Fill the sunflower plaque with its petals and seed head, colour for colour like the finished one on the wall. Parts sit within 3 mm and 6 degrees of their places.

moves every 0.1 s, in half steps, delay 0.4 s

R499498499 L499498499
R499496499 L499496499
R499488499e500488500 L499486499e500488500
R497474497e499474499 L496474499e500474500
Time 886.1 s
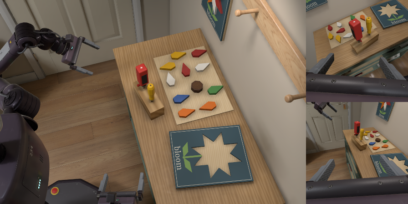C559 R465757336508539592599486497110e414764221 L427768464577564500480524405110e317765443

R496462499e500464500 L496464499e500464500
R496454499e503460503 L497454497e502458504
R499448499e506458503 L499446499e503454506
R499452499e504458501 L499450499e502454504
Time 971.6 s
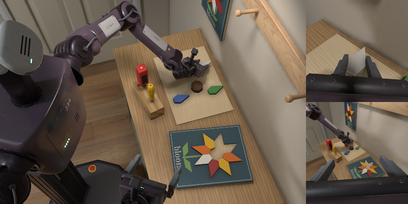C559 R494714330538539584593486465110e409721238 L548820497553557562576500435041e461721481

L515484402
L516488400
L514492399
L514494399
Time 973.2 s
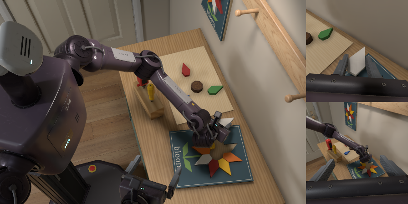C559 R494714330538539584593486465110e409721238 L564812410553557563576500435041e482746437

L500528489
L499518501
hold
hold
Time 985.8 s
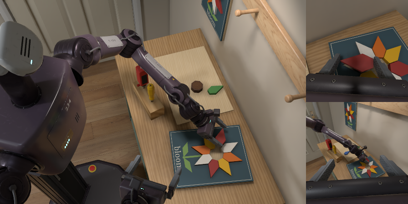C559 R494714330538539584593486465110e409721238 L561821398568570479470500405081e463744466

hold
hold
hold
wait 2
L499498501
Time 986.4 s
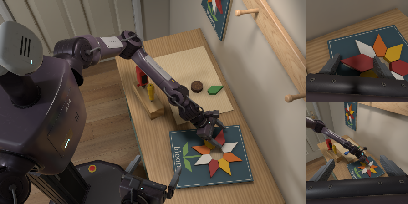C559 R494714330538539584593486465110e409721238 L561822398568570479470500405081e462745465

hold
L499500501
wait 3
L499502501
L499506501500502500500
L499506501
L497506500
L496506496
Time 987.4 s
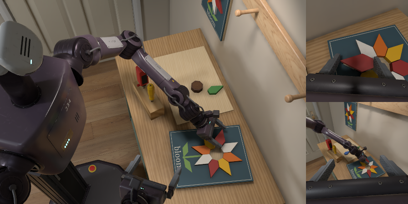C559 R494714330538539584593486465110e409721238 L561822398568570479470500405081e463745465

L495506493
L497506494
L497508497
L497508500
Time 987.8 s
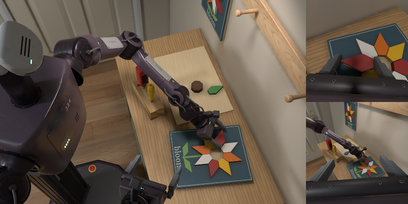C559 R494714330538539584593486465110e409721238 L561824399568570478469500405081e463746465

L499508504
L500506506
L499504504
L499504501
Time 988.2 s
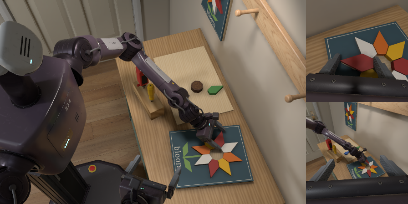C559 R494714330538539584593486465110e409721238 L560826398568570478469500405081e463747464

hold
hold
hold
L499498501
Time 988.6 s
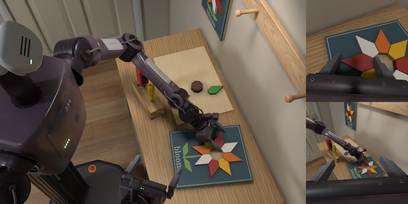C559 R494714330538539584593486465110e409721238 L561828398568570478469500405081e463747463

hold
hold
hold
L500500500500500500510
L500500500500500500508
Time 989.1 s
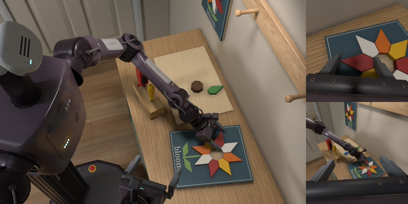C559 R494714330538539584593486465110e409721238 L561828398568570478469500405081e463747463

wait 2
L497492500
L497474500
L495458506
L490446523499506499500
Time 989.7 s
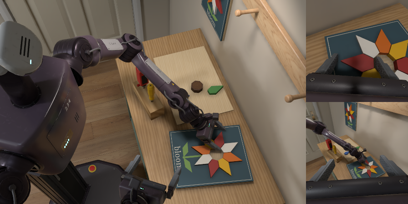C559 R494714330538539584593486465110e409721238 L561828398567571478469500405091e463747463

L485444543500512497481
L480452566498516496500
L475464580498520496500
L474472587498522496500
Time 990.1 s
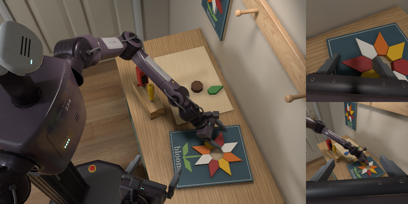C559 R494714330538539584593486465110e409721238 L561824398567571478469500405089e462745465

L472480589497522497500
L471486590496522496500
L472490592497522494500
L471492590497522494500
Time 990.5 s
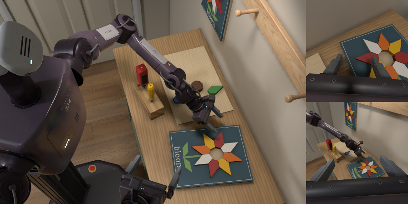C559 R494714330538539584593486465110e409721238 L556813412566569470458500409070e457732478

L471496590497522494500
L471500590497524497500
L472504589497524497500
L472510586496522496500
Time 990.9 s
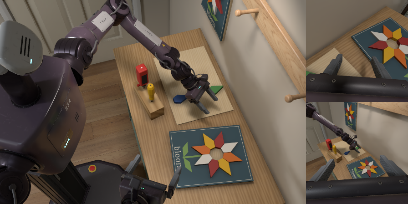C559 R494714330538539584593486465110e409721238 L551810432562566458444500417070e452717486

L473516582496520496500
L476524567497516497500
L482528546497512497500
L490530523
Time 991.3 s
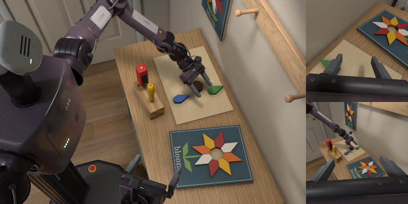C559 R494714330538539584593486465110e409721238 L545810452555563446430500429070e450711488

L496526507500502500500
L496514499
hold
hold
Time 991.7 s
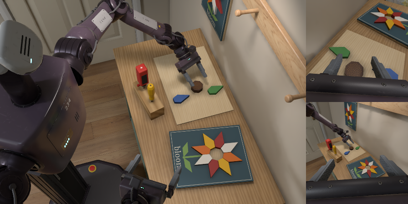C559 R494714330538539584593486465110e409721238 L540815468549560437421500438070e450718486

hold
hold
hold
hold
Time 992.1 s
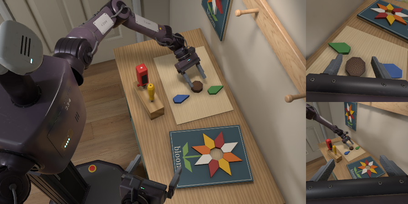C559 R494714330538539584593486465110e409721238 L540819468549560437421500439070e451722485

hold
hold
L497496497
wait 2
L499512499501500499500
L497526500
L497528500
L499524499500500500460
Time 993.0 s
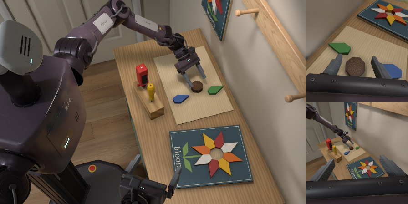C559 R494714330538539584593486465110e409721238 L540819468549560437421500439070e451721485

L497518497500500500460
L496512499500500500460
L497504500
L499500499501500499460
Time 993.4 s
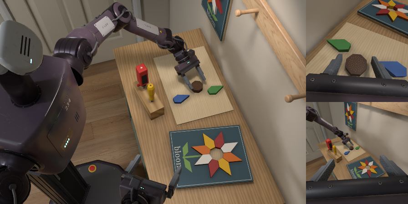C559 R494714330538539584593486465110e409721238 L540824469549560437421500439070e452726483

L499498499501500499460
L497498497500500500490
L497498497500500500490
L497498500500500500490
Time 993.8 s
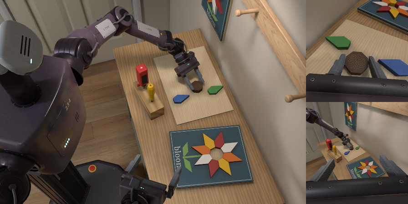C559 R494714330538539584593486465110e409721238 L540827469549560437421500439055e453729481

L497498500
hold
hold
hold
hold
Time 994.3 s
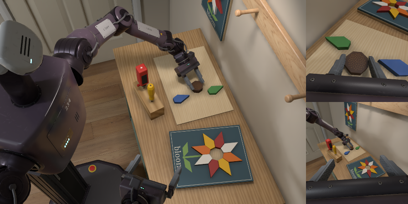C559 R494714330538539584593486465110e409721238 L540827469549560437421500439054e453729481

L497480497
L497462494
L501448482
L503444462500502500500
L507448436500504500500
L511458415500506500500
L513468403500506500500
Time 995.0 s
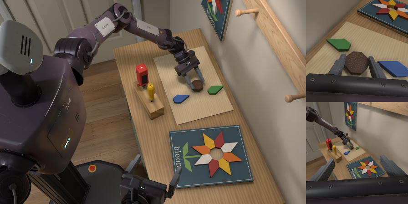C559 R494714330538539584593486465110e409721238 L540823468549560437421501439054e452725483

L513474400500506500500
L513482400500506500500
L514486399499506499500
L514488396499506499500
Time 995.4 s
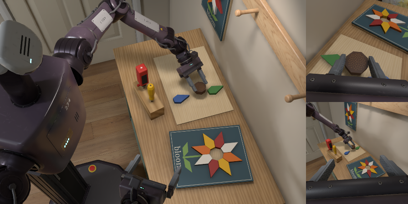C559 R494714330538539584593486465110e409721238 L542813455547560436419500441054e451716487

L514492399500506500500
L514496399500506500500
L513498398500506500500
L513502398500506500500
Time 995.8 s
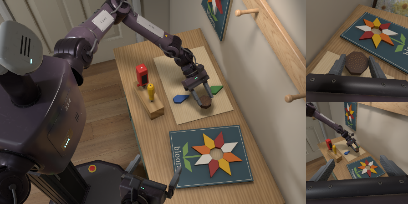C559 R494714330538539584593486465110e409721238 L546809433544560434417500445054e453718485

L514506399500506500500
L513512400500506500500
L512516405500506500500
L511524420
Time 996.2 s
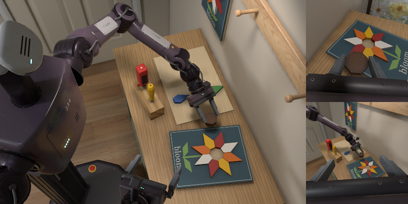C559 R494714330538539584593486465110e409721238 L549809411541560431414500448054e459726480

L507532439500504500500
L501532466
L500528489
L497518500
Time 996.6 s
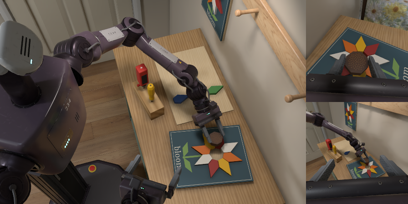C559 R494714330538539584593486465110e409721238 L553812389538560429412500453054e466735470

hold
hold
hold
hold
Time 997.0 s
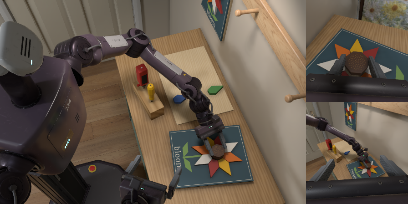C559 R494714330538539584593486465110e409721238 L554819380536560429411500454054e470741463

hold
hold
hold
hold
L499500501
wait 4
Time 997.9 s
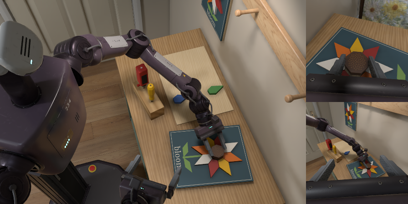C559 R494714330538539584593486465110e409721238 L554820380536560429411500454054e470741463

L499502501501498499500
L499506501
L497506500
L497506500
L497508500
L499508501
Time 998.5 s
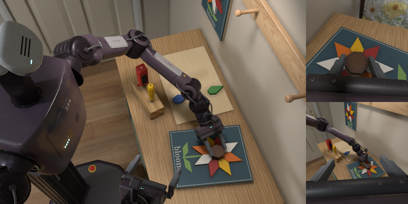C559 R494714330538539584593486465110e409721238 L554820381537560429411500454054e470741462

L499508501
L497508500
L496510499
L496510502
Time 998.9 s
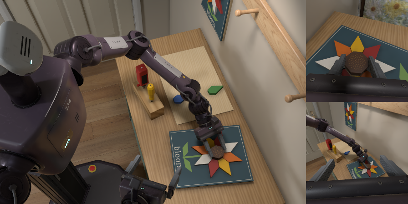C559 R494714330538539584593486465110e409721238 L554822380537560429411500454054e470742462

hold
L497500500
hold
hold
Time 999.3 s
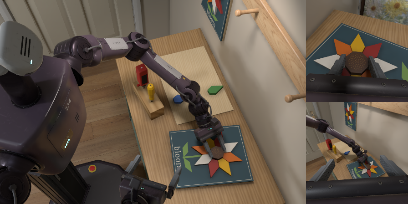C559 R494714330538539584593486465110e409721238 L554825380537560429411500454054e470743461

L499498501500500500510
L499498501500500500508
hold
hold
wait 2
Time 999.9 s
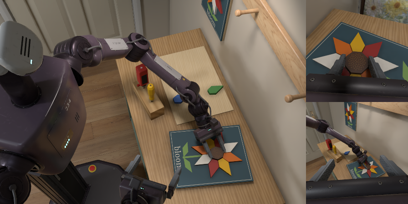C559 R494714330538539584593486465110e409721238 L554825381537560429411500454054e470743460

hold
L497482500
L496462502
L493442507
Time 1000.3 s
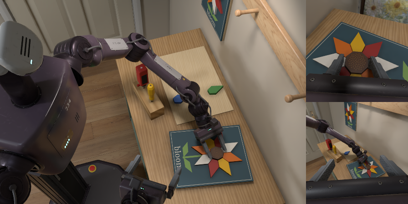C559 R494714330538539584593486465110e409721238 L554825381537560429411500453062e470743460

L489428515500500500540
L486418527500500500540
L480418536500500500540
L479424538500500500540
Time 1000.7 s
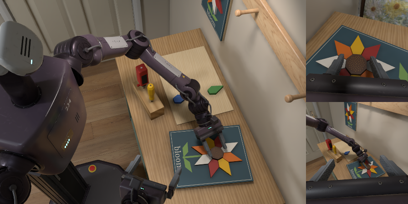C559 R494714330538539584593486465110e409721238 L554820381537560429411500453062e470742462

L477438533499502501540
L483452528
L488466519
L493478510
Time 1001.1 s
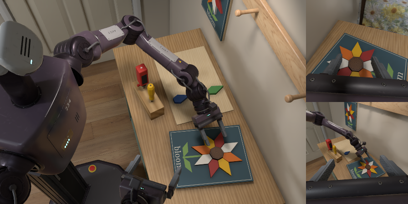C559 R494714330538539584593486465110e409721238 L551803387538560430412501453078e466732473

hold
hold
hold
hold
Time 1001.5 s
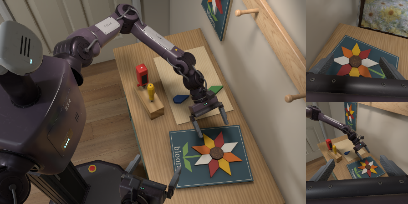C559 R494714330538539584593486465110e409721238 L548793393537560429411500454110e462724479

hold
hold
hold
hold
